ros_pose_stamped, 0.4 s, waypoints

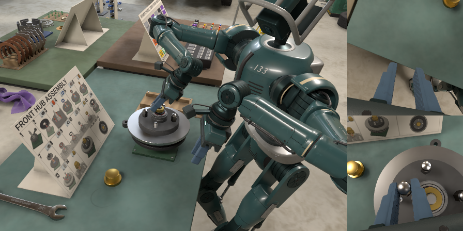R 417 -104 208, 53 -20 -82, -36 -93 0, 18. L 396 248 274, 31 -11 -94, -35 -94 -1, 25. Base. Camera 679 826 845, -28 -77 -57, -95 30 6
right_pose: {position: {x: 0.4170, y: -0.1041, z: 0.2078}, orientation: {x: 0.938, y: -0.176, z: 0.293, w: 0.054}}
right_gripper: {position: 0.0180}
left_pose: {position: {x: 0.3955, y: 0.2477, z: 0.2736}, orientation: {x: 0.970, y: -0.176, z: 0.166, w: 0.026}}
left_gripper: {position: 0.0251}
base: {forward: 0.0000, left: 0.0000, turn_left: 0.000}

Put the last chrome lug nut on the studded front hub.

right_pose: {position: {x: 0.3912, y: -0.0684, z: 0.1921}, orientation: {x: 0.940, y: -0.171, z: 0.290, w: 0.052}}
right_gripper: {position: 0.0002}
left_pose: {position: {x: 0.3953, y: 0.2477, z: 0.2731}, orientation: {x: 0.970, y: -0.176, z: 0.166, w: 0.027}}
base: {forward: -0.0001, left: -0.0002, turn_left: 0.000}
